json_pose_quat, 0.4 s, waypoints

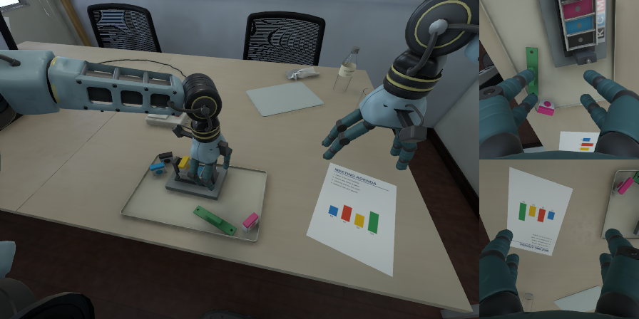R 451 -165 262, 0 0 -100, 0 100 0, 112, tips 19 -66 131, 19 66 131, -19 66 131, -19 -66 131. L 442 152 127, 0 0 -100, 97 -26 0, 60, tips 19 38 131, 19 -38 131, -19 -38 131, -19 38 131. Base. Camera 130 16 552, 65 13 -75, 20 -98 0
{"right": {"position": [0.451, -0.165, 0.262], "rotation": [0.001, 0.000, -1.000, 0.000], "gripper": 0.112, "thumb": [0.019, -0.066, 0.131], "index": [0.019, 0.066, 0.131], "middle": [-0.019, 0.066, 0.131], "ring": [-0.019, -0.066, 0.131]}, "left": {"position": [0.442, 0.152, 0.127], "rotation": [0.001, -0.792, -0.610, 0.001], "gripper": 0.060, "thumb": [0.019, 0.038, 0.131], "index": [0.019, -0.038, 0.131], "middle": [-0.019, -0.038, 0.131], "ring": [-0.019, 0.038, 0.131]}, "base": [0.000, 0.000, 0.000]}

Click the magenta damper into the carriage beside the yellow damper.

{"right": {"position": [0.451, -0.166, 0.262]}, "left": {"position": [0.363, 0.018, 0.069], "rotation": [-0.006, -0.880, -0.476, 0.004], "middle": [-0.019, -0.037, 0.131]}}
